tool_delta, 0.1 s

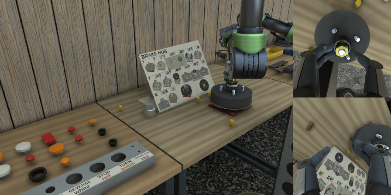R 454 415 1313, 0 100 0, -2 0 -100, 59, tips 0 -39 145, 12 38 146, -12 37 146. L 387 468 1166, 0 100 -1, 64 0 77, 39, tips 0 29 145, 12 -27 146, -12 -27 146. Base. Camera 618, -2 43 90, 100 5 0

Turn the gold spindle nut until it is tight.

R500500500500500500501t500500500i500500500m500500500 L499503502499500490503t500501500i500498500m500498500 B500500500
